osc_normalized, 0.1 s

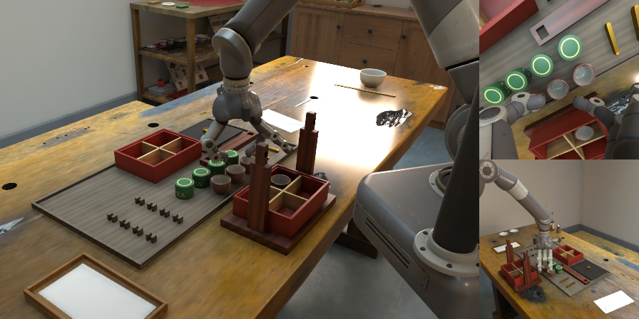R 494 277 76, 0 -4 -100, 9 -100 4, 44, tips 0 -35 158, 30 123 158, 0 33 161, -30 125 157. Base. Camera -400 562 567, 84 -27 -47, -29 -96 4

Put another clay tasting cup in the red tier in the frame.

[0.001, 0.000, -0.004, 0.000, 0.000, 0.000, 0.41, 0.000, 0.000, 0.000, 0.000, 0.000, 0.000, 0.000, 0.000, 0.000, 0.000, 0.000, 0.000, 0.000, 0.000, 0.000]
